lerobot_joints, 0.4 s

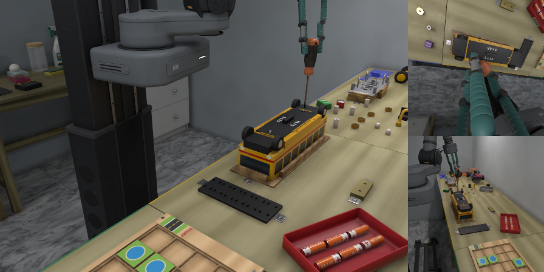R joints -37 -17 10 119 -31 62 0, 402 290 285, 16 -13 -98, 71 -67 20, 37. Torso joints 818. Base. Camera 609 -688 461, -44 79 -42, 87 49 0
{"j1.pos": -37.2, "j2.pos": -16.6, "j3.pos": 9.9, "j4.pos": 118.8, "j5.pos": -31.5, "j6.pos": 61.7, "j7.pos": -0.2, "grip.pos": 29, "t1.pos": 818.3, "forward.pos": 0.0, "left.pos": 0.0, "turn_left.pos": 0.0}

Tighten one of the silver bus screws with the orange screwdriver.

{"j1.pos": -25.7, "j2.pos": -28.8, "j3.pos": 2.4, "j4.pos": 128.7, "j5.pos": -24.2, "j6.pos": 48.4, "j7.pos": -46.0, "grip.pos": 0, "t1.pos": 818.4, "forward.pos": 0.0, "left.pos": 0.0, "turn_left.pos": 0.0}
